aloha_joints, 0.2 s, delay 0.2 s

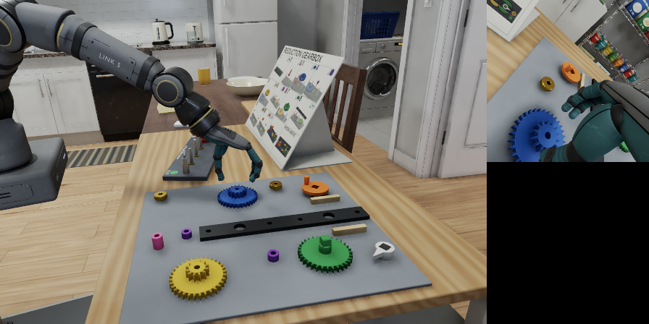R joints 51 46 22 77 -15 24 -5, 556 -325 61, 0 0 -100, 91 -41 0, 51, tips 13 7 105, 20 71 105, 5 71 105. Torso joints 470. Base. Camera 359 -946 363, 30 87 -39, 94 -34 -4
[0.899, 0.802, 0.392, 1.336, -0.260, 0.417, -0.082, 0.63, 0.013, 0.007, 0.105, 0.020, 0.071, 0.105, 0.005, 0.071, 0.105, 0.470, 0.000, 0.000, 0.000]

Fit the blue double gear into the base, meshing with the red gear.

[0.889, 0.835, 0.377, 1.345, -0.268, 0.375, -0.079, 0.64, 0.013, 0.007, 0.105, 0.020, 0.071, 0.105, 0.005, 0.072, 0.105, 0.470, 0.000, 0.000, 0.000]
